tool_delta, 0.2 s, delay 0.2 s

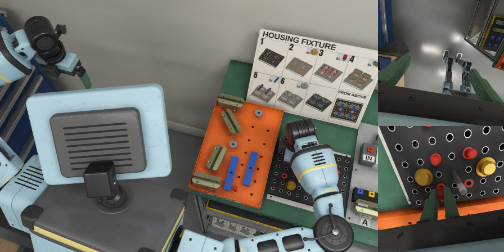R 245 1239 488, -1 100 0, -25 0 -97, 12. L -438 933 644, 0 100 0, 94 0 -35, 110. Base. Camera 1294, -7 89 45, 100 8 0

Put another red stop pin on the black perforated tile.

R500500508500500500488 B500500500
